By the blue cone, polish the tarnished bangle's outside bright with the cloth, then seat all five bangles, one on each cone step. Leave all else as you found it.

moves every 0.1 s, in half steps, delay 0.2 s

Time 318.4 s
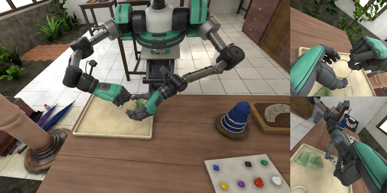C545 R468605345533594506592469476000t518540607i519554607m506545563r490543556l478542551e405575423 L474609341408531522518484597057t515488624i521417625m504416625r487417621l472415609e596594398

hold
Li500505500m500503500r500503500l500503500
Lt501496500i500504500
Lt501498500i500503500m500501500
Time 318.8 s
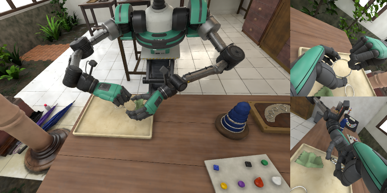C545 R468605345533594506592469476000t518540607i519554607m506545563r490543556l478542551e405575423 L474609341408531522518484597054t514487625i521417625m504417625r487422621l472419609e596594398

Lm500496501r501496500l501499500
Ll501496499
Lm500496501r500496500
Lm500496500r499496500l501496499
Lm500495500r499496500l500496499
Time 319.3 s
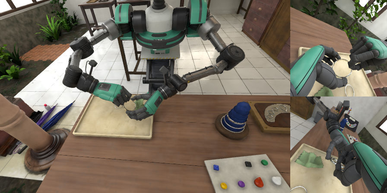C545 R468605345533594506592469476000t519540607i519554607m506545563r490543556l478542551e405575423 L474609341408531522518484597056t514487625i521418625m504415626r488419621l473419609e596594398

Lr500496500l500496499
Lt501496500m500495500r500496500l499496499
Lm500495500r500496500l499496499
Lm500495500r500496500l499496499
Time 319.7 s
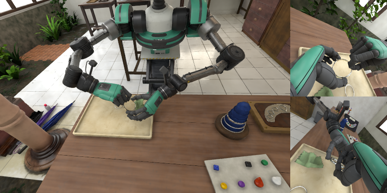C545 R468605345533594506592469476000t519540607i519554607m506545563r490543556l478542551e405575423 L474609341408531522518484597059t514487625i521418625m504410626r488415621l473414608e596594398

hold
hold
hold
Rt500503498i500499499
